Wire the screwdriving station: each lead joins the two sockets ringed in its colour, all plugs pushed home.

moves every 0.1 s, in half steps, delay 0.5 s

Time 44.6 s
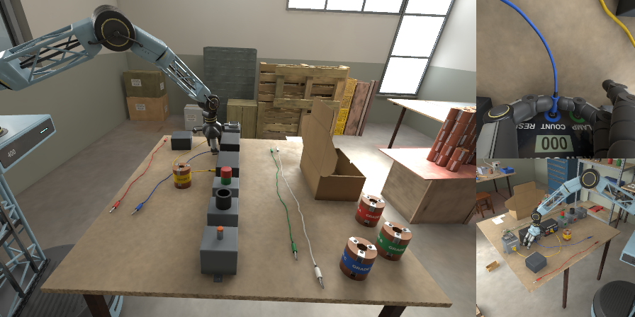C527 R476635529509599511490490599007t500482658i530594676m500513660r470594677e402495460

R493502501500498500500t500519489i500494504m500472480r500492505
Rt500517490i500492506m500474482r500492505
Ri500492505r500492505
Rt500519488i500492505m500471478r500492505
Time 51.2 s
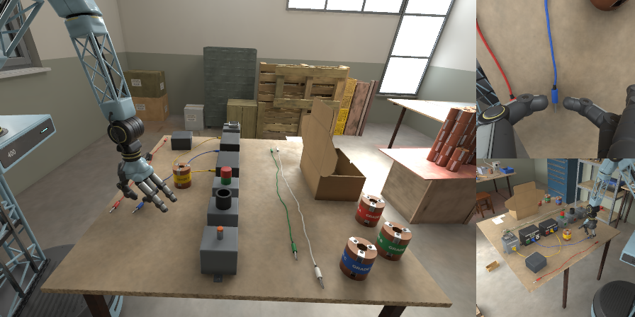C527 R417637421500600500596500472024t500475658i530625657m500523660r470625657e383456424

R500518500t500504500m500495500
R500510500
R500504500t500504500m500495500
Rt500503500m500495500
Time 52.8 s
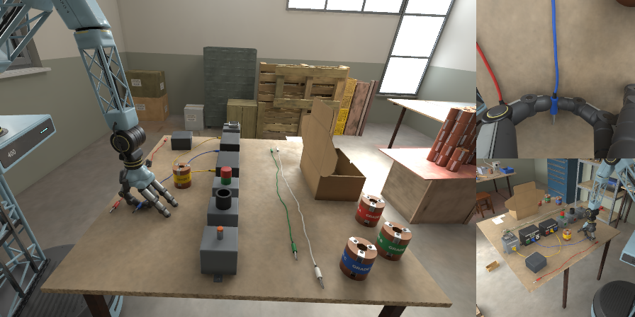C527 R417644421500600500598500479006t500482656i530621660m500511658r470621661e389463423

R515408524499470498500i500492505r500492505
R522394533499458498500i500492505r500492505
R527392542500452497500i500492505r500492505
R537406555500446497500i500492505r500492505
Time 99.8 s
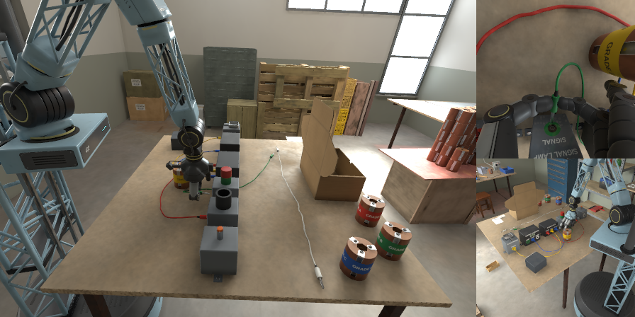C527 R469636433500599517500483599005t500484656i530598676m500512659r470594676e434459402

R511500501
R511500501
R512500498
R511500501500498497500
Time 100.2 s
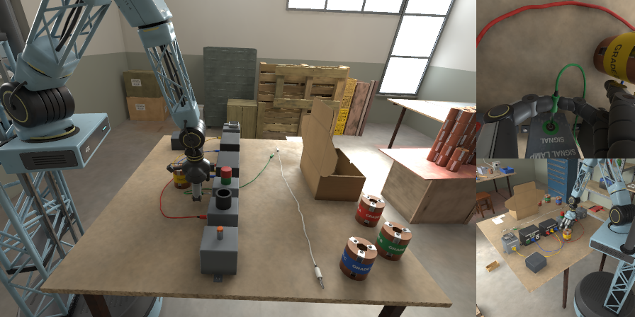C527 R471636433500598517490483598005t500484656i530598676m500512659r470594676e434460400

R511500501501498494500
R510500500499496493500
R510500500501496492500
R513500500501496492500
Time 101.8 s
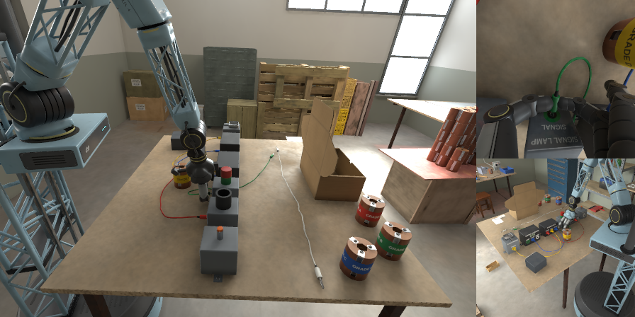C527 R477636433509598518485483597006t500483657i530598676m500512659r470594676e434460399

R479500499500500497500t500519490i500510493m500472481r500513493
Rt500519489i500494504m500473481r500492505
Rt500518489m500472480r500492505
R500500500t500519488i500492505m500470478r500492505
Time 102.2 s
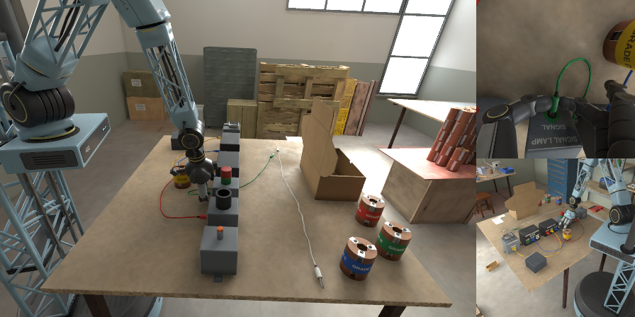C527 R475636433512597519484483597010t500481657i530598675m500514660r470595676e433459398

Rt500519488i500492505r500492505
Rt500520488i500492505m500470477r500492505
Rt500520487i500492505r500492504
Ri500493504m500469476r500493504
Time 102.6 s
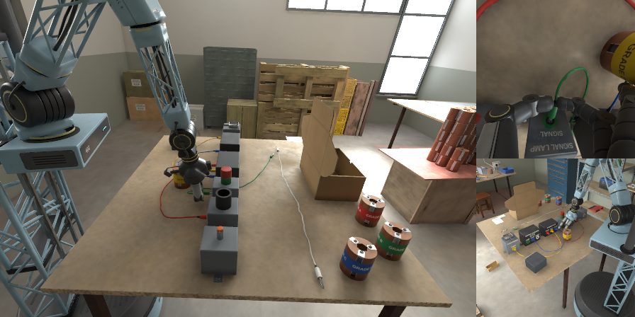C527 R472636432514597519484483597003t500485656i530612667m500511659r470611667e432459398

R507498502499498498500
R514498501t500520487i500498501r500496502
R523498502
R530498501
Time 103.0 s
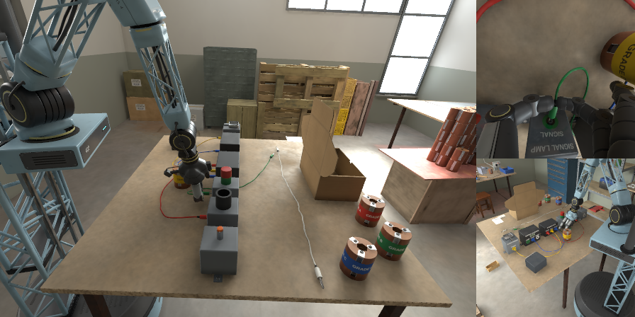C527 R472636432513597519484483597002t500485657i530603672m500510660r470602673e432459398

R535498502
R541498503
R530500501
hold
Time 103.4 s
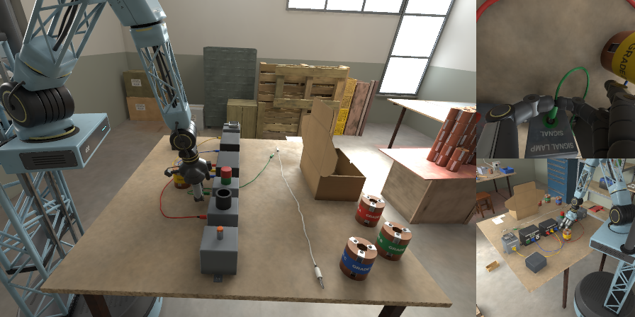C527 R473636432513597519484483597002t500486657i530598675m500510660r470596676e433459398

hold
R510498502
R498498501
R496498501
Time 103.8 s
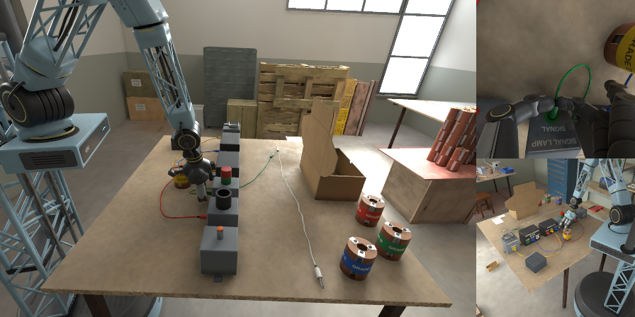C527 R476636432513597519484483597002t500486657i530598675m500511660r470595676e433460398

R493498501i500499500m500469476
R496500501t500513491i500506496m500478484r500508496
R498500501t500500498i500519488m500496495r500519489
R497498503t500491501i500522486m500510500r500523486
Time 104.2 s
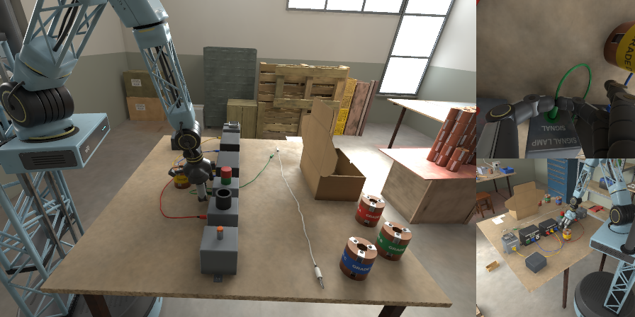C527 R476636432514597519484483597002t500486657i530598675m500511660r470595676e433459398

R496498501t500489501i500516489m500513500r500519487
R494498499t500489501i500512490m500514501r500513490
R496498498t500494501m500507501r500509493
R497496500t500498500m500502500
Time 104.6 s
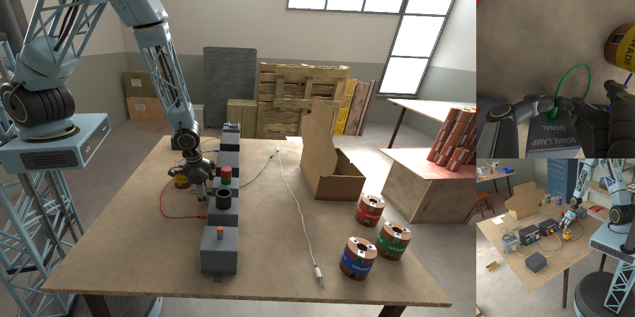C527 R476636432514597519484483597002t500486657i530600674m500510660r470598675e433459398

R499494498t500501500m500499500
R499490498t500501500
R499480498
R499450506500498500500
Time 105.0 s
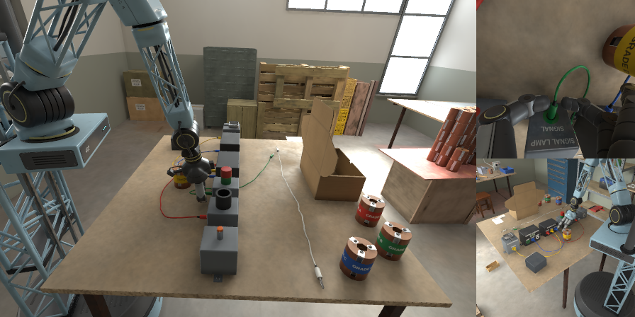C527 R475636432514597519483483597024t500475658i530621660m500523660r470621660e432459398

R501418514499496498500
R504396530497490500500
R510388546497486503500
R520388562498482504500e430448537
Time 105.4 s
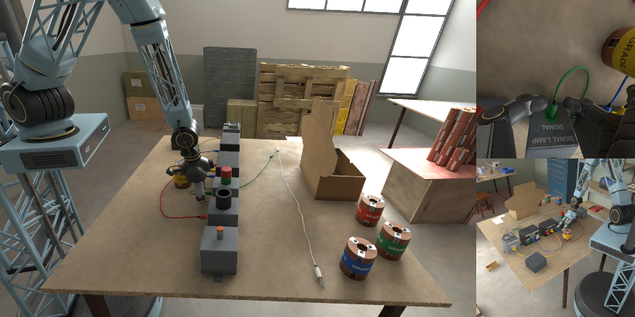C527 R474634432514597519483484597025t500475658i530624657m500523660r470625657e430457398

R529396572498480504500e448462543
R547416586495480504500e480482542
R565438594495480504500e513502538
R577464600497478503500
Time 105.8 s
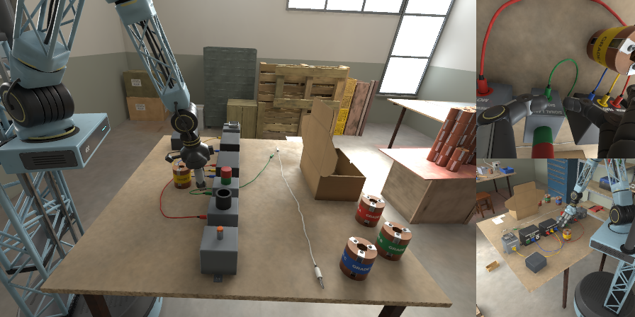C527 R475616436514597518478485596025t500475658i530624657m500523660r470625657e415444402

R585484601497476503500
R589496598496476501500
R591500598496476501500
R590500600494474499500
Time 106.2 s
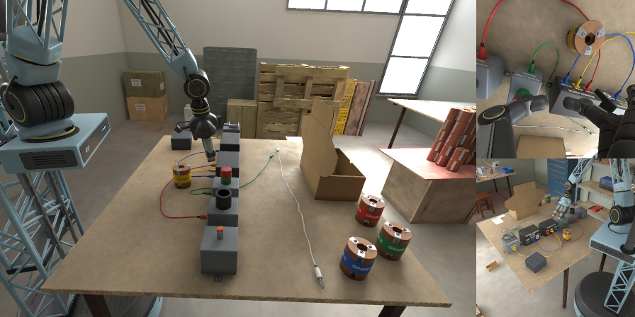C527 R482596452509598517465487593025t500475658i530624657m500523660r470625657e409440411

R590500600494474499500
R589500598494476499500
R589500598494476499500
R589500598496474498500
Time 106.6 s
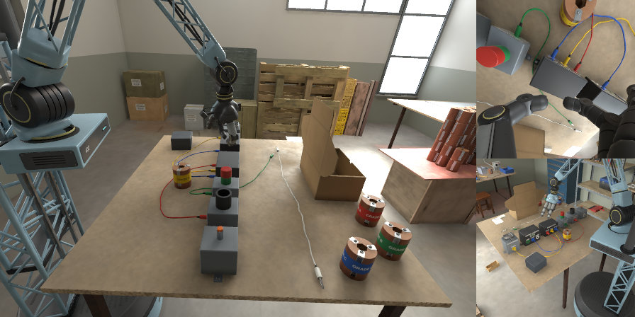C527 R500592473504599515450489586025t500475658i530624657m500523660r470625657e425449419

R587500599496476498500
R584500596495478497500
R582502593495478497500
R576510585496480495500
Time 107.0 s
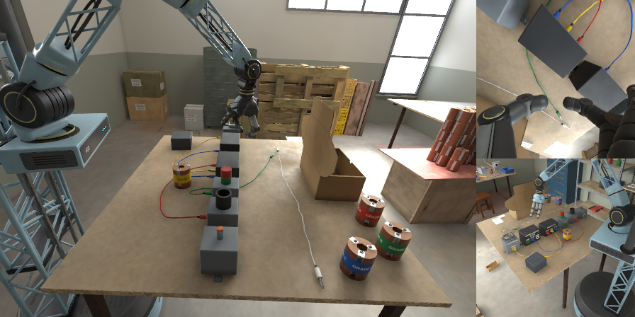C527 R518592494500599511435492576025t500475658i530624657m500523660r470625657e441463431

R569520575497482497500
R562536568497482497500
R551570559496482495500
R537604542496482495500
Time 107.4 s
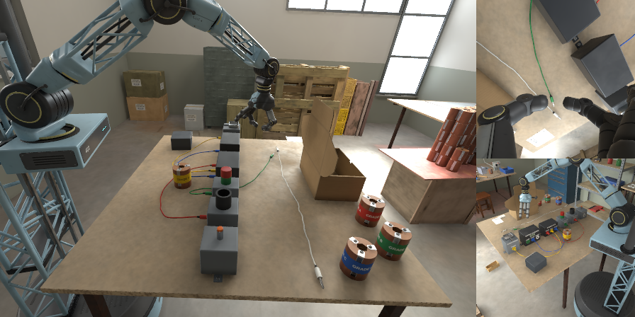C527 R536592515499600507423495563025t500475658i530624657m500523660r470625657e454482446

R519624520496482495500
R508628504497484497500
R502620499497488497500
R500602500497490497500
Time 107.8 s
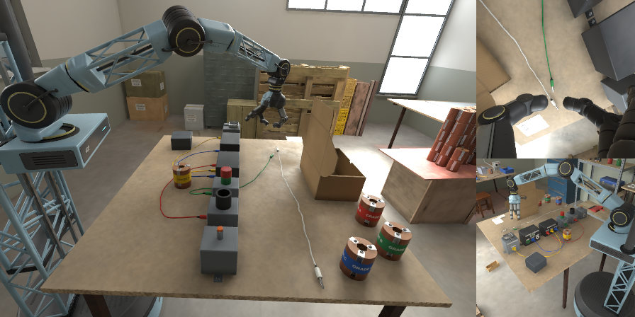C527 R550598530498600504414497552025t500475658i530624657m500523660r470625657e461505462

R498566501
R499534498
R500512497
R500508497
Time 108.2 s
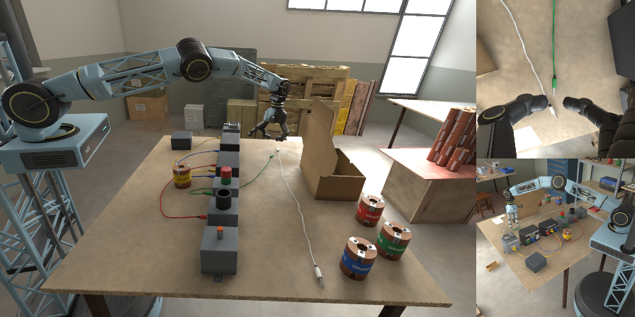C527 R554623534499600501409499541025t500475658i530624657m500523660r470625657e465523468

hold
hold
hold
R502518499501506502500
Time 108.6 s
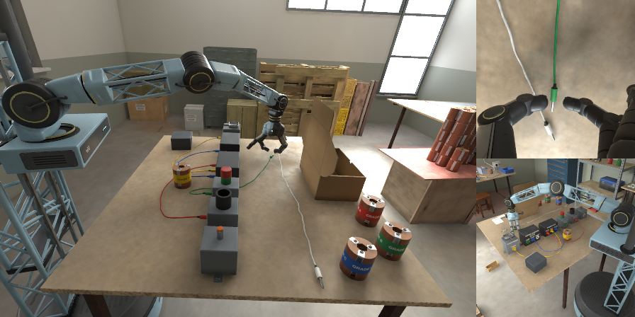C527 R553636534500600500408500538025t500475658i530624657m500523660r470625657e465528470

R502534499501512502500
R502540499
R502528499t500501500m500499500
R500518497t500505500m500495500
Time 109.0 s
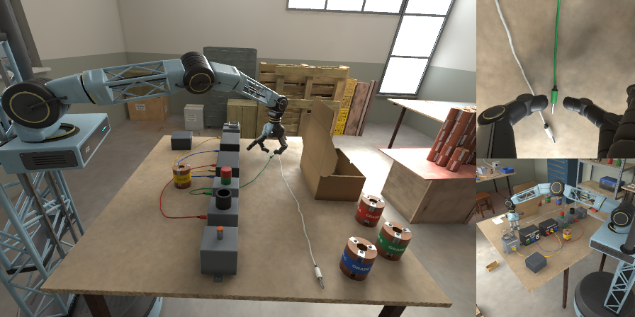C527 R554637534501600500408501538025t500475658i530624657m500523660r470625657e465528469

hold
R499506498
Rt500503501m500496501
Rm500496501
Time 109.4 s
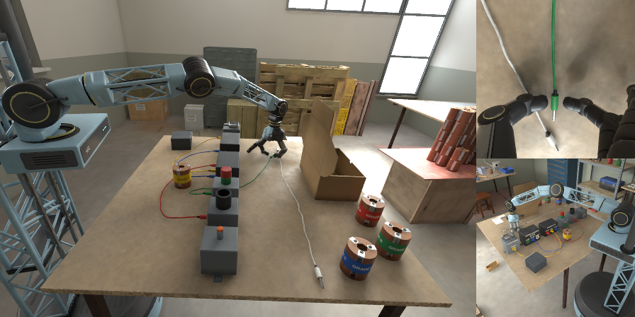C527 R554643534500600500410500543025t500475658i530624657m500523660r470625657e466534470

R498506501t500503501m500496501
Rt500504500m500495500
Rt500504500m500495500
Rt500503498i500499501m500494497r500499501
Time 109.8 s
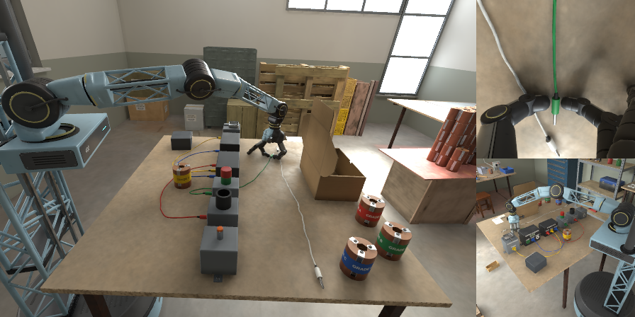C527 R554644534500600501410500543016t500479657i530624657m500518659r470625657e466534470

Rt500510493i500497503m500483489r500496503
Rt500517488i500494505m500473480r500492506
Rt500518488i500492506m500471479r500492507
R499500498t500518489i500492506m500471480r500492506
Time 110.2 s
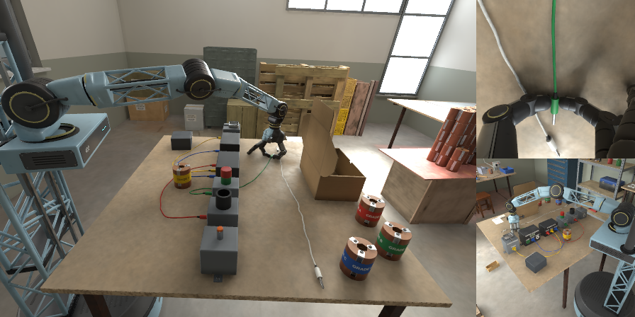C527 R554644534500600501410500543010t500481658i530624657m500515660r470625657e466534470

R499478496t500518489i500492506m500471480r500492506
R496450493500502497500i500492506r500490508
R489416483499508496500i500492505r500493505
R477392475499514498500i500492505
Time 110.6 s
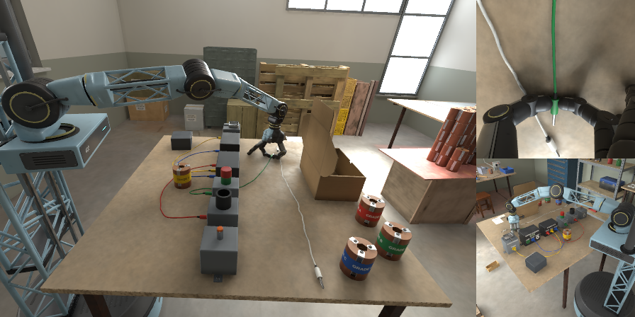C527 R554644534500600501410500543006t500483656i530622659m500512658r470622659e466535470

R469380469499516498500i500492505
R463382461500518500500i500493504r500498501e475380451
R452396451498520501500i500494504r500497502e472386440
R443410443498520501500i500494504r500497502e466390440
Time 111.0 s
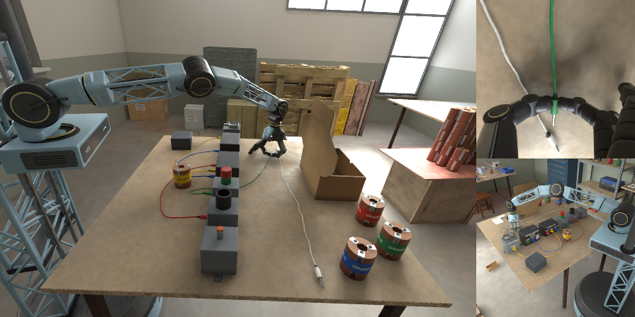C527 R553638533500600501410500544005t500483656i530613665m500512658r470610669e466524467

R433432434498520501500e456392440
R422450424498522501500i500493504e447394442
R414466415498524501500e444400445
R411476410498524501500
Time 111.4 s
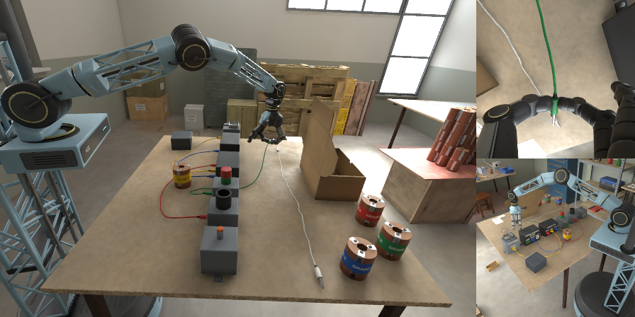C527 R547614526502600501416501555005t500483656i530604671m500512658r470607671e460498457

R405484413497526500500
R398488421497526500500
R387488438497526503500
R379490454497526503500
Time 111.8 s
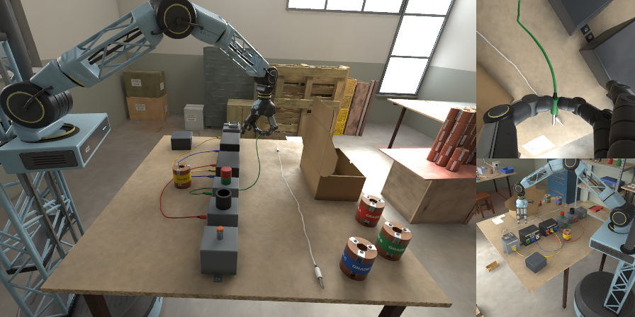C527 R532601511503600499426503567005t500483656i530598675m500512658r470605672e449475444

R374494476497526503500
R371498497498528501500
R373502519498528501500
R378506538496526501500
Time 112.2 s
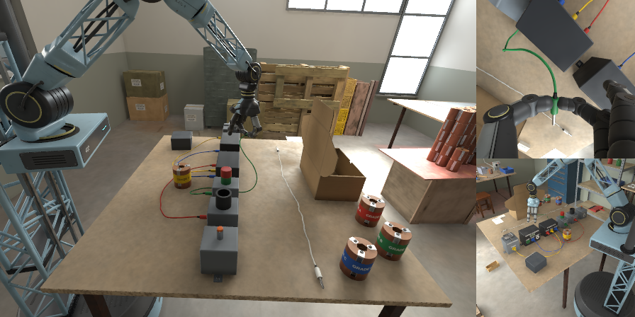C527 R512597494505600498440505580005t500483656i530596676m500512658r470605672e434457437

R396512565496524501500
R415518588497524503500
R437528603498524501500
R458540612498522501500
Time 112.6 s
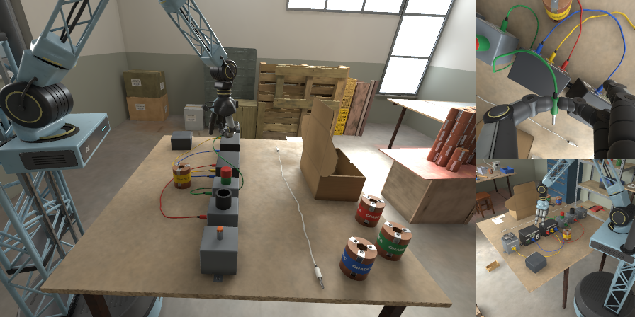C527 R485596490504600496457506590005t500483656i530596676m500512658r470605672e418445440

R479560610498522501500
R496576602498520501500
R512592586500518500500
R522598577500518500500
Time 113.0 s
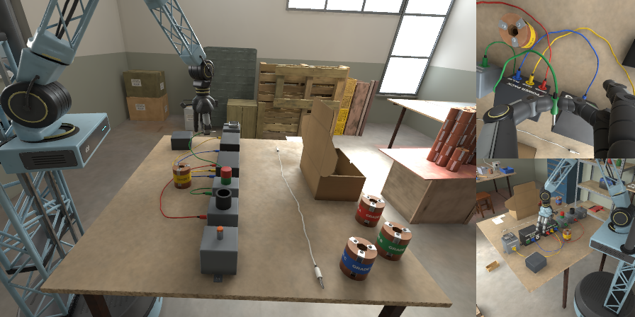C527 R464599504503600493474508596005t500483656i530596676m500512658r470605672e412444453

R531598565500514500500
R533590556502510499500
R529564538503506497500
R524534519
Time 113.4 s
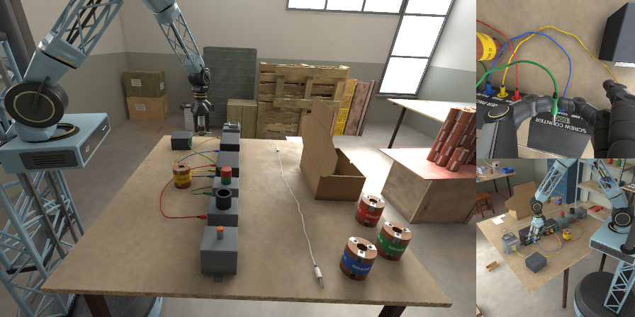C527 R460613527501600490489510599005t500483656i530596676m500512658r470605672e421457473

R515512506
R508506501
hold
hold
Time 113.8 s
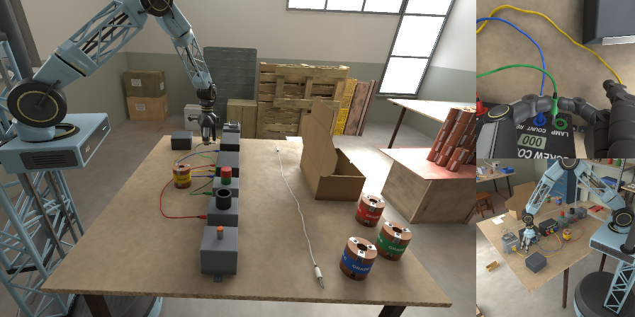C527 R465633540499599490499510599005t500483656i530596676m500512658r470605672e430473486

R502498499
hold
hold
hold
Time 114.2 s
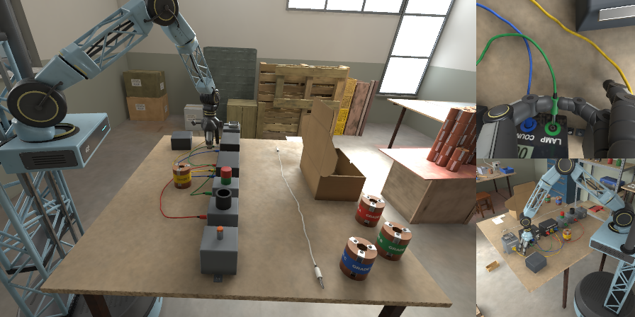C527 R468636542500600490500510600005t500483656i530596676m500512658r470605672e431476487

hold
R503498497
R505498496
R505498496
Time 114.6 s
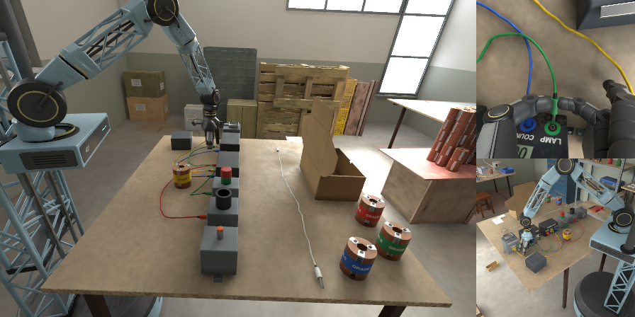C527 R468636542500600491500509600005t500483656i530596676m500512658r470605672e431475487

R506498498
R508498501498500501500
R510500500
R510500500
R512500498
R512498498
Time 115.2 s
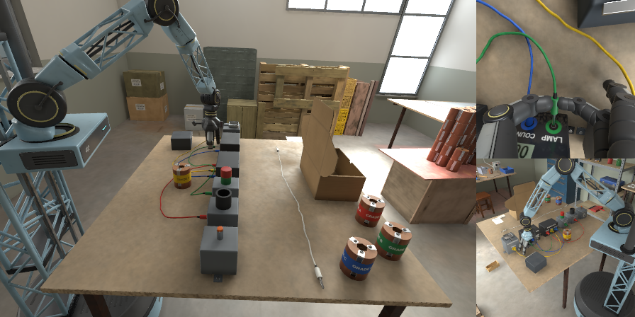C527 R469636541500600491500509600005t500483656i530596676m500512658r470605672e431475486

R512498498500498497500
R510498500501494494500
R510498500499490493500
R511498501501490492500
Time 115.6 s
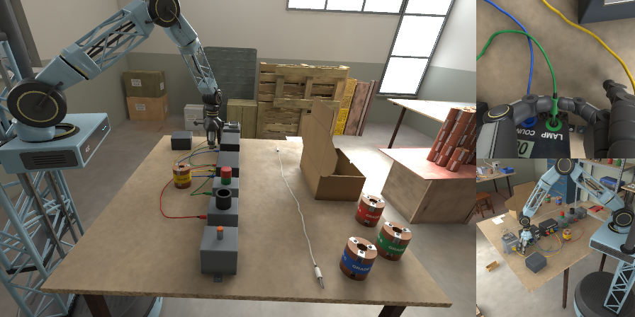C527 R471635541500599490500510599005t500483656i530596676m500512658r470605672e432477486

R511498501501490492500
R514496501499490493500
R516498500501492494500
hold
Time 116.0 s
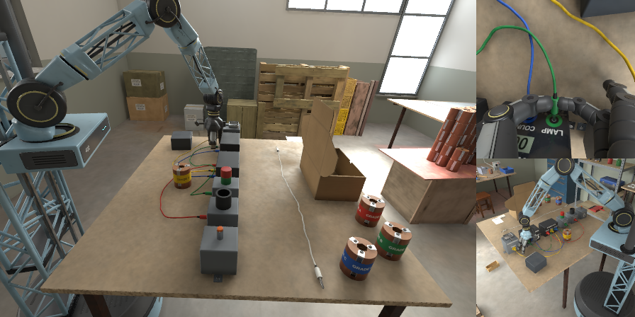C527 R473636541502599490497510599005t500484656i530596676m500512659r470605672e432476487

hold
R506496501499500498500t500518489i500499500m500470478
hold
hold
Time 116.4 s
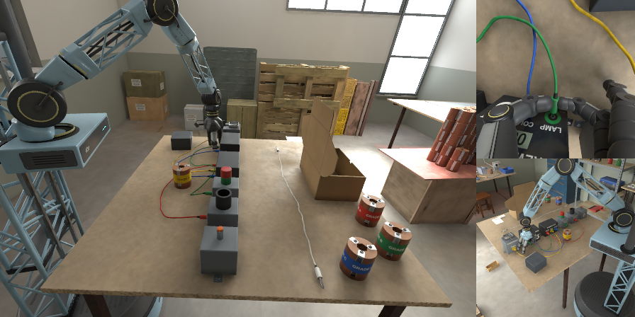C527 R475636541508599490490511599005t500483657i530596676m500512659r470605672e430476488

R504498499t500512493m500479487
R502500499t500503499m500494498
R499498498500498500500t500499500m500499500
R496496498499496498500m500500499
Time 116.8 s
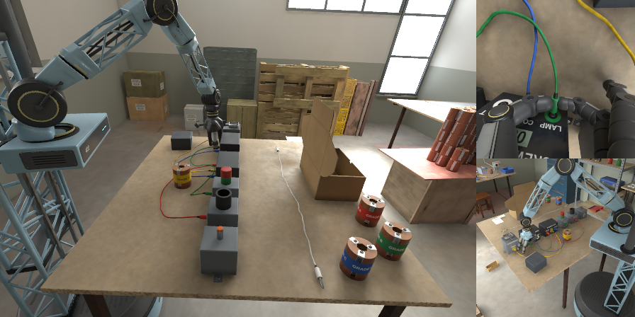C527 R476636541509599490490511599005t500484657i530595676m500512659r470605672e429475489

R489496499500492497500t500499499
R480496501503490497500t500504499i500529481m500493497r500519485
R479498499502492499500t500511495i500524486m500482490r500514489
R486502499t500519490i500513493m500472482r500507495
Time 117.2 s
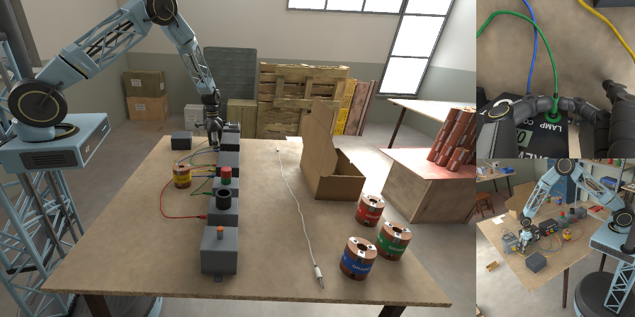C527 R475636541509599490490511599007t500483657i530594676m500513660r470605672e429475489

R492506499t500521486i500494504m500470477r500492505
R497504500t500521486i500492506m500469476r500492506
Rt500520487i500492505m500470477r500492505
Ri500492505r500492505
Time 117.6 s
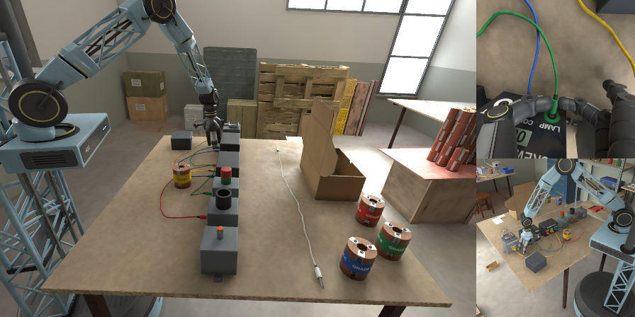C527 R473635541511599492485510598007t500482657i530607669m500513660r470612667e427473489

R498498501502498499500i500492505r500492505
Rt500520487i500492505m500469476r500492505
Rt500521487i500494503r500492504
R500500500
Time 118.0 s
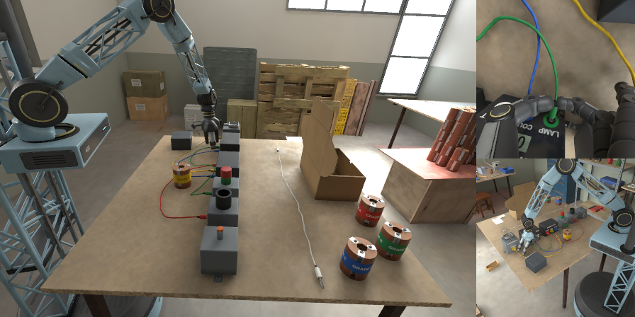C527 R472636541511599491484511598002t500485657i530610668m500510659r470610668e427473489

R507500499
R516500500t500521486i500497501m500468475r500497501
R524500501
R530498501
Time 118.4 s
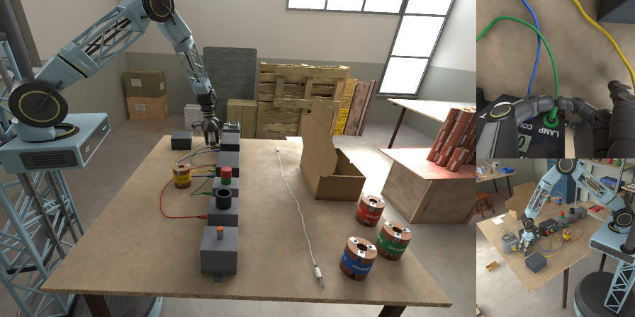C527 R472636541512599492484510598002t500486657i530601674m500510660r470601673e427473489

R534498500
R534498500
R528498500
hold
